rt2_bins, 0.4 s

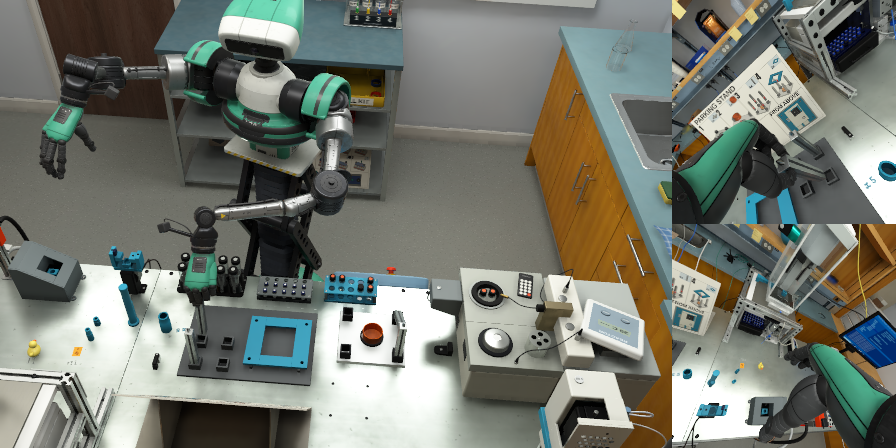R 574 -208 503, 0 0 -100, 100 0 0, 96, tips 15 -12 123, 21 106 124, 4 106 125, -13 107 122, -28 104 102. L 617 136 206, 1 1 -100, -93 -37 -2, 7, tips 15 -28 124, 16 -58 126, 7 -44 67, -10 -40 59, -21 -39 53. Base. Camera 1394 839 1468, -66 -28 -70, -43 90 4

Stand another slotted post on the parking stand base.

0 128 128 128 128 128 128 0 128 128 128 128 128 128 128 128 128 128 128 128 128 128 128 103 193 136 128 128 128 255 128 128 128 128 128 128 128 128 127 128 128 128 128 128 127 128 128 128
